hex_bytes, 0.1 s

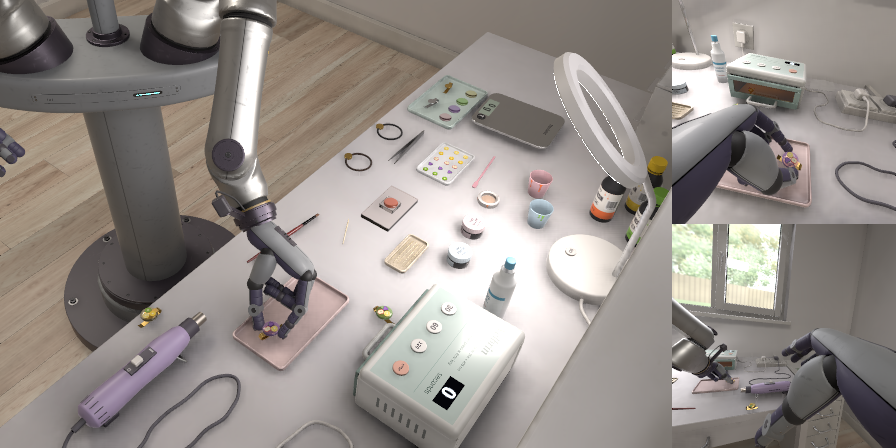R -437 617 727, 70 68 -20, 27 -51 -82, 106, tips 16 -12 136, 28 115 137, 6 116 138, -18 116 134. L -59 808 585, -21 75 -63, -97 -9 21, 3, tips 17 -32 137, 24 -69 138, 6 -33 84, -11 -28 75. Camera 835, 3 71 70, 100 -4 0

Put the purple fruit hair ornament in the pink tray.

8008008008008008000008008008008008008008008008008008008007EC7FE812800800800FFF80080080080080080080080080080180080F
